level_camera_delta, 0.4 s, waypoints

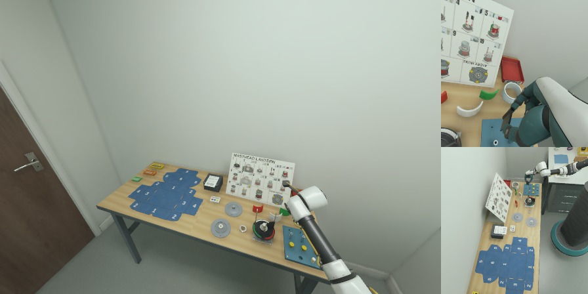R 367 595 501, -14 98 14, 70 0 71, 16, tips 15 25 124, 15 67 126, 7 45 63, -10 42 56, -22 42 51. Base. Head -12 27. Camera 1592, 0 45 89, 100 0 0

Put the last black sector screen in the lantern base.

R434480512500423501486t501514497i502487497m500500500r499500500l500500500 B500500500
